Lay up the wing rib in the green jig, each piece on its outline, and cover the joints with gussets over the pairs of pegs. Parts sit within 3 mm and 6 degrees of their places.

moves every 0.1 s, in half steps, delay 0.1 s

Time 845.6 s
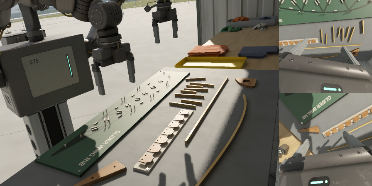C522 R475564432500600500574500567110e405482442 L526549531500600500574500567110e490476584

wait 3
Re502494496 Le504496502
hold
R500502500e503488493 Le510492505
Re505486492 Le513490506
Re506482491 Le516486507
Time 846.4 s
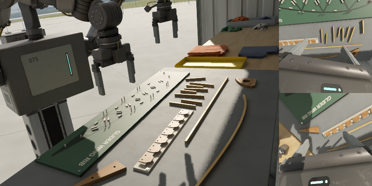C522 R475564432500600500574500567110e406481442 L526549531500600500574500567110e491475585

Re506482491 L500502500e516486507
Re506480491 Le516486507
Re508480490 Le516484507
Re510478489 Le519482507
Re510476489 Le520480506
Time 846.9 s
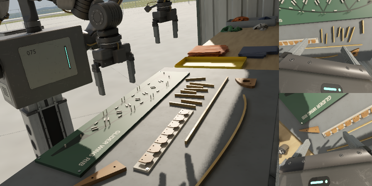C522 R475564432500600500574500567110e408476440 L526549531500600500574500567110e495471586

Re511474488 Le522478505
Re511474488 L498502501e521478503
Re514476489 Le521478503
Re514476489 Le523478502
Re514476489 Le522476501
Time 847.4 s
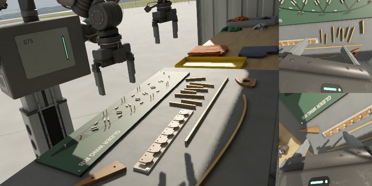C522 R475564432500600500574500567110e411470437 L526549531500600500574500567110e500465587

Re514476489 Le522476501
Re514478491 Le522478498
Re514478491 Le522478498
Re514480491 Le521478496
Re514480491 Le519478497
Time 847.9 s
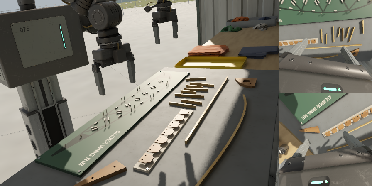C522 R475564432500600500574500567110e414464434 L526549531500600500574500567110e506460587

Re514482491 Le518478495
Re515482493 Le520478494
Re515482493 Le520478494
Re515482493 Le520478494
Re515482493 L500498500e519478493
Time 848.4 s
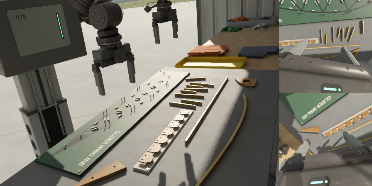C522 R475564432500600500574500567110e418460432 L526549531500600500574500567110e511454586

Re513482494 Le521478492
Re513484494 Le521480492
Re513486494 Le518480491
Re511488495 Le515482493
R500498500e508490497 Le510486494
